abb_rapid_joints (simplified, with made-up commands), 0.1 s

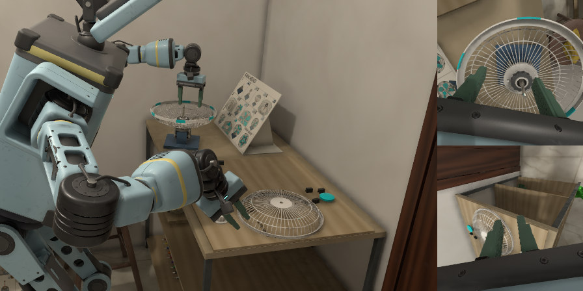R joints 83 75 -72 130 55 -56 127, 476 -291 173, 56 22 -80, -73 -33 -60, 23. L joints 63 84 -34 93 86 -96 -105, 412 574 207, -1 -1 -100, -93 36 1, 74. Torso joints 438. Base. Camera 262 -1235 754, 14 92 -37, 99 -13 7
T_ROB_R: MoveAbsJ [83.0,75.4,-71.6,129.9,54.7,-56.0,127.3], v10, fine, tool0;
T_ROB_R: g_MoveTo 23.5;
T_ROB_L: MoveAbsJ [62.5,83.9,-34.3,93.2,86.0,-95.9,-104.7], v10, fine, tool0;
T_ROB_L: g_MoveTo 73.5;
Set_torso [437.6];
Set_base [0.0,0.0,0.0];

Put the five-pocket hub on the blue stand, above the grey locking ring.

T_ROB_R: MoveAbsJ [82.8,75.3,-71.8,129.8,54.6,-55.8,127.3], v20, fine, tool0;
T_ROB_L: MoveAbsJ [66.2,76.4,-34.3,98.2,82.0,-101.2,-95.4], v400, fine, tool0;
Set_torso [439.0];
Set_base [0.0,-0.2,0.0];
